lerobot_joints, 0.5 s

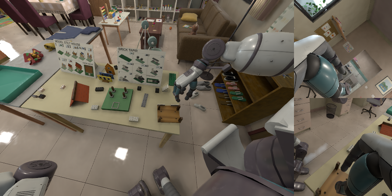R joints 115 100 -103 131 118 -65 -45, 356 -361 207, -28 6 -96, 32 95 -4, 14, tips 21 34 153, 23 82 155, 9 54 93. L joints 63 15 45 139 -5 -77 66, 503 663 634, 96 27 4, 27 -95 -18, 14, tips 21 -34 153, 23 -82 155, 8 -54 93. Torso joints 463. Base. Head -30 55. Camera 187 -36 651, 50 -29 -82, -50 -87 0
{"right_j1.pos": 114.7, "right_j2.pos": 100.4, "right_j3.pos": -102.9, "right_j4.pos": 131.3, "right_j5.pos": 118.2, "right_j6.pos": -64.8, "right_j7.pos": -45.2, "right_grip.pos": 12, "right_thumb_x.pos": 21.1, "right_thumb_y.pos": 33.7, "right_thumb_z.pos": 152.8, "right_index_x.pos": 23.2, "right_index_y.pos": 82.2, "right_index_z.pos": 154.7, "right_middle_x.pos": 8.7, "right_middle_y.pos": 54.1, "right_middle_z.pos": 93.0, "left_j1.pos": 63.2, "left_j2.pos": 15.4, "left_j3.pos": 45.2, "left_j4.pos": 138.9, "left_j5.pos": -4.9, "left_j6.pos": -76.9, "left_j7.pos": 66.3, "left_grip.pos": 12, "left_thumb_x.pos": 21.2, "left_thumb_y.pos": -33.8, "left_thumb_z.pos": 153.4, "left_index_x.pos": 23.0, "left_index_y.pos": -81.8, "left_index_z.pos": 154.7, "left_middle_x.pos": 8.2, "left_middle_y.pos": -54.5, "left_middle_z.pos": 92.8, "t1.pos": 462.9, "forward.pos": 0.0, "left.pos": 0.0, "turn_left.pos": 0.0, "pan.pos": -30.1, "tilt.pos": 54.9}

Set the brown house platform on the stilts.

{"right_j1.pos": 114.8, "right_j2.pos": 107.0, "right_j3.pos": -105.0, "right_j4.pos": 134.0, "right_j5.pos": 118.2, "right_j6.pos": -62.3, "right_j7.pos": -38.5, "right_grip.pos": 12, "right_thumb_x.pos": 21.3, "right_thumb_y.pos": 33.8, "right_thumb_z.pos": 152.8, "right_index_x.pos": 23.3, "right_index_y.pos": 82.7, "right_index_z.pos": 154.8, "right_middle_x.pos": 8.7, "right_middle_y.pos": 54.2, "right_middle_z.pos": 93.2, "left_j1.pos": 63.4, "left_j2.pos": 15.5, "left_j3.pos": 45.1, "left_j4.pos": 138.9, "left_j5.pos": -5.0, "left_j6.pos": -77.1, "left_j7.pos": 66.3, "left_grip.pos": 12, "left_thumb_x.pos": 21.4, "left_thumb_y.pos": -33.3, "left_thumb_z.pos": 153.2, "left_index_x.pos": 22.9, "left_index_y.pos": -82.4, "left_index_z.pos": 154.9, "left_middle_x.pos": 8.1, "left_middle_y.pos": -54.4, "left_middle_z.pos": 93.2, "t1.pos": 461.9, "forward.pos": 0.1, "left.pos": 0.1, "turn_left.pos": 0.0, "pan.pos": -30.0, "tilt.pos": 54.9}
